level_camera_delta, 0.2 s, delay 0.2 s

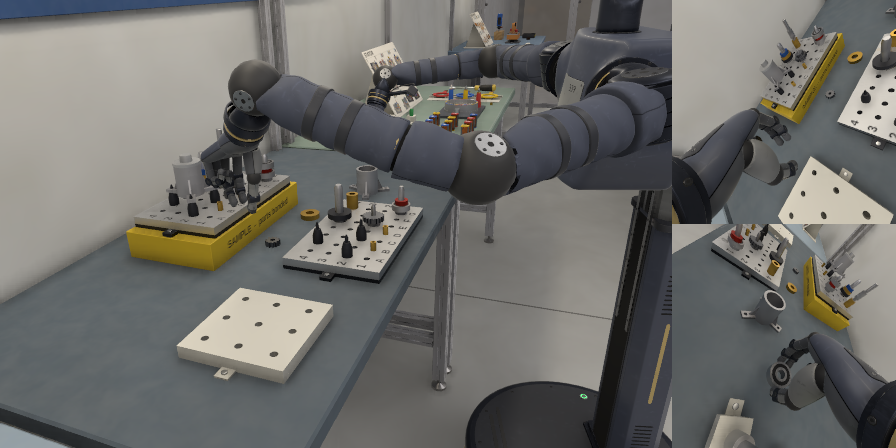R 83 442 1520, 0 100 1, -60 0 -80, 36, tips 15 21 124, 23 72 125, 6 72 125, -10 42 56, -22 42 51. L -164 312 825, 0 100 0, 61 0 -80, 31, tips 15 -23 124, 24 -69 125, 6 -70 125, -10 -40 66, -22 -39 59. Base. Camera 504, -2 40 92, 100 4 0

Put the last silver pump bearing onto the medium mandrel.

R536479408499495500485t501511498i499495499m500495499r499502499l500500500 L500500500t500500500m500500500r500500499l500500500 B500500500
